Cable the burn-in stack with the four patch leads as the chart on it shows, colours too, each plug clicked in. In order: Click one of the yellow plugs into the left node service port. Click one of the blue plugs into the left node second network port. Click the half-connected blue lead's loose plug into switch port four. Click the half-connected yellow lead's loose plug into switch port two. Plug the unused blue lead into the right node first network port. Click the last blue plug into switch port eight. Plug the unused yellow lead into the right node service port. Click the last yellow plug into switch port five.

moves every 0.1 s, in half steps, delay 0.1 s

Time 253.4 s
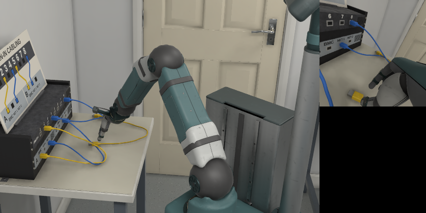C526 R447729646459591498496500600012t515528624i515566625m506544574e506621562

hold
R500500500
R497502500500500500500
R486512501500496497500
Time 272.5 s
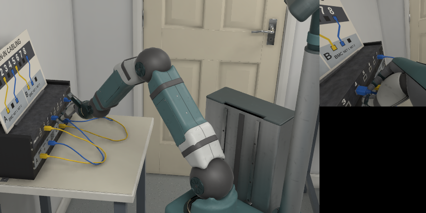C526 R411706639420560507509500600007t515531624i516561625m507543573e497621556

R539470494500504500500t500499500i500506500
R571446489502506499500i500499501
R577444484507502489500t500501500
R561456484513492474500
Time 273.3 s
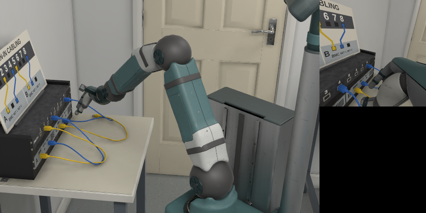C526 R430695634441580509493483598012t515528624i515566625m507543574e510609546

R505502481522462451500
R504502479522460454500
R502502478522460454500
R504502476520458455500
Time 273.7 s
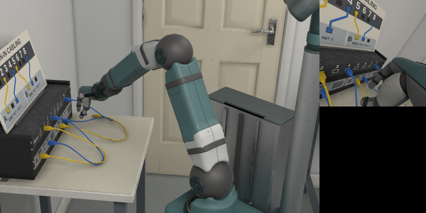C526 R432695631466593511462475589012t515528624i515566625m507543574e511607543

R505504478520456455500
R505504478522456457500
R504504476520456458500
R506506475520454458500
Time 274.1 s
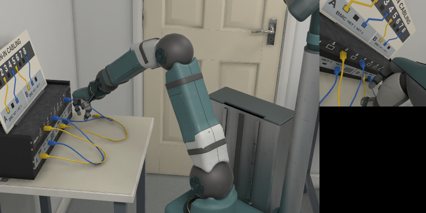C526 R435697626496597522425482563012t515528624i515566625m507543574e511606541

R508506475520452461500
R508506478518456465500
R504504486511472478500
R501502494504490492500
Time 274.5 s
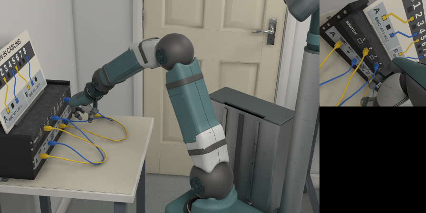C526 R437697622511592537407497536012t515528624i515566625m507543574e511605539

hold
hold
hold
B498500502
B494500505
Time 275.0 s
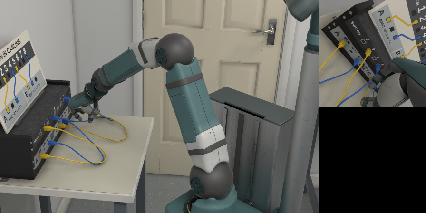C526 R437698621513591539405500532011t515528624i515566625m507543574e511605539

B490500509
B485500512
B481500515
B477500518
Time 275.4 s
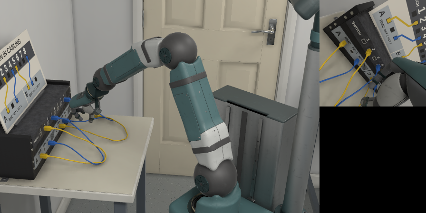C526 R437698622512591539404500529011t515528624i515566625m507543574e514605541

B474499522
R499500498 B469499525
B465499527
B462499529
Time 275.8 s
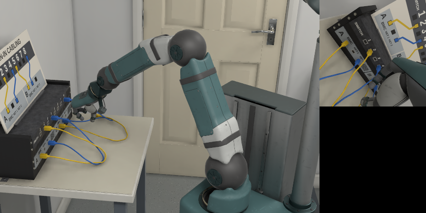C526 R439698623509591540403500523011t515528624i515566625m507543574e520605547

B459499533
B455498536
B451498539
B448498540
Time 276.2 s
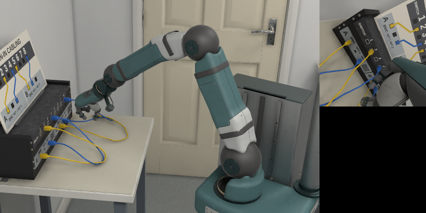C526 R441698625505591540401500512011t515528624i515566625m507543574e529605558

B445498542
B442498545
R499500498 B440497547
B437497550
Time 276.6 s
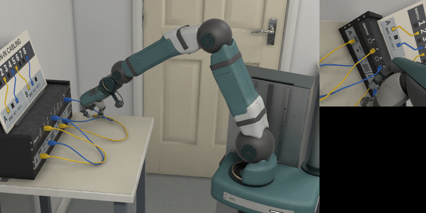C526 R444698630499591541400500499012t515528624i515566625m507543574e540605574

B435497551
B434497552
B431496555
B429496556
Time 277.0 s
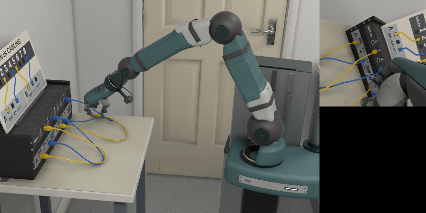C526 R446698634493591540402500483011t515528624i515566625m507543574e550605594

B428496555
B428496556
B426496558
B425496558
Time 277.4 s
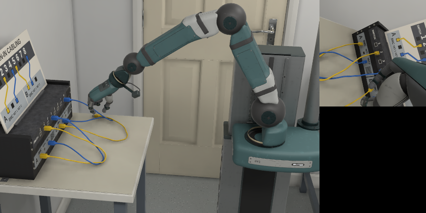C526 R447698638487591538405500468011t515528624i515566625m507543574e557605618

B425495558
B425495559
B425495557
B426496556
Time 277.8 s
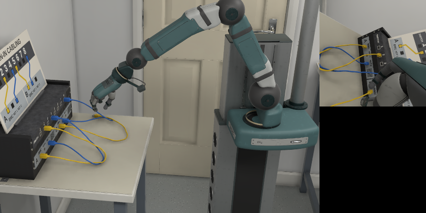C526 R448698645479591535414500449011t515528624i515566625m507543574e559605644

B426496556
B427495558
B428495557
B429496554
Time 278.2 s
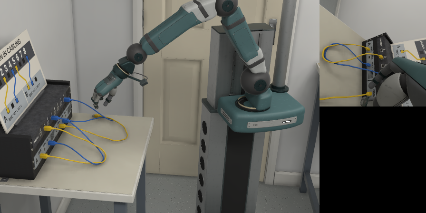C526 R448698651473591530425500434011t515528624i515566625m507543574e557605670

B431496552
B433496552
B434496550
B436497547
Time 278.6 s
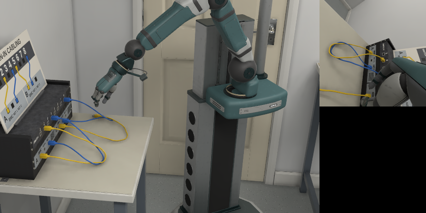C526 R447698655469591526435500424011t515528624i515566625m507543574e551605694

B439497545
B441497544
B444497542
B447498539
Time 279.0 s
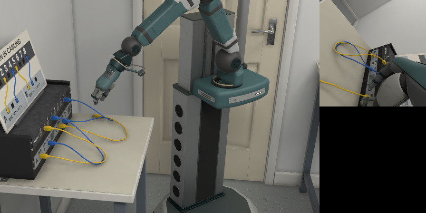C526 R445698660465591521449500414011t515528624i515566625m507543574e542605714

B450498535
B453498534
B457498531
R500500500 B460499528
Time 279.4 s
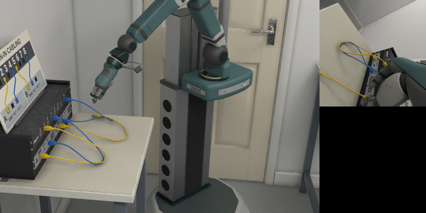C526 R443698663463591517459500409011t515528624i515566625m507543574e533605729

B463499524
B467499522
B471499520
B476500516
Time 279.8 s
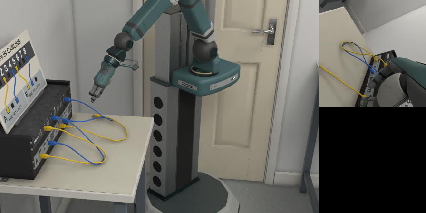C526 R441698666462591513467500406011t515528624i515566625m507543574e525605739

R500500500 B480500512
B483500511
B487500510
B492500507
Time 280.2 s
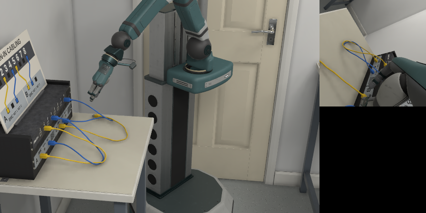C526 R439698668461591511472500404011t515528624i515566625m507543574e519605745

B496500504
hold
hold
R501502507 B500500500
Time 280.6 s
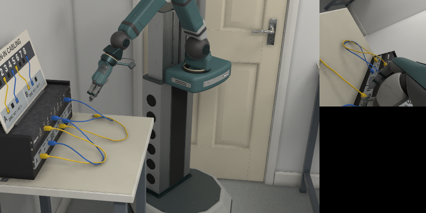C526 R439698669461591511472500404011t515528624i515566625m507543574e518605746

R499512544500506500500
R499522585500514500500
R502526604499516498500
R502532604500518500500
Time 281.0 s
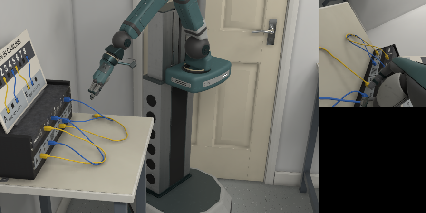C526 R438700678461591513467500405011t515528624i515566625m507543574e520604750

R499552591502516499500
R496570572502512499500
R498582548502508499500
R497582525500504500500
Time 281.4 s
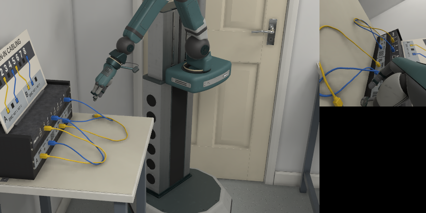C526 R439713698464592517456500410011t515528624i515566625m507543574e520602755

R500572513500502500500
R499556508
R499532506
hold
